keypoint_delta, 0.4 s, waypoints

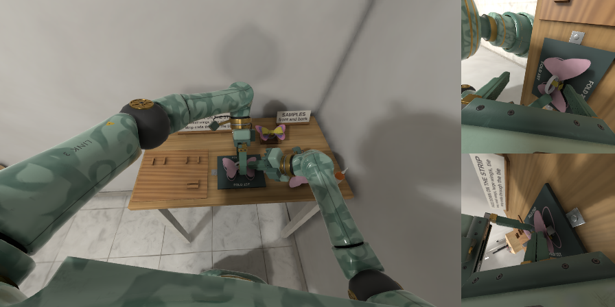R 76 519 337, -74 57 37, 50 82 -26, 0. L 35 488 323, 4 81 -59, -4 59 81, 110. Base. Head 7 53. Camera 558, 0 80 60, 100 0 0

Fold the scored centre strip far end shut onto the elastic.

R500500500497496501503504499 L500500498 B500500500 E499500
